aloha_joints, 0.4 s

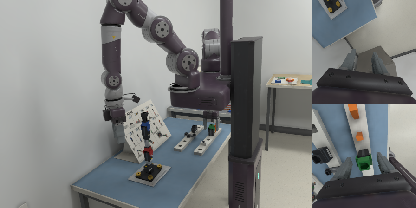R joints 68 69 52 60 -50 0 -108, 172 -464 75, 0 1 -100, -100 1 0, 74. L joints 52 37 -2 137 2 8 -3, 235 412 373, 0 -1 -100, -78 62 -1, 48. Torso joints 901. Base. Camera -364 1106 762, 50 -82 -29, -86 -50 -8
[0.913, 0.649, -0.031, 2.396, 0.042, 0.134, -0.052, 0.51, 1.187, 1.209, 0.903, 1.039, -0.872, 0.000, -1.880, 0.79, 0.901, 0.000, 0.000, 0.000]

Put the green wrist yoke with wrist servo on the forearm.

[0.913, 0.649, -0.031, 2.396, 0.042, 0.134, -0.052, 0.51, 1.184, 1.202, 0.913, 1.036, -0.871, 0.001, -1.879, 0.15, 0.901, 0.000, 0.000, 0.000]
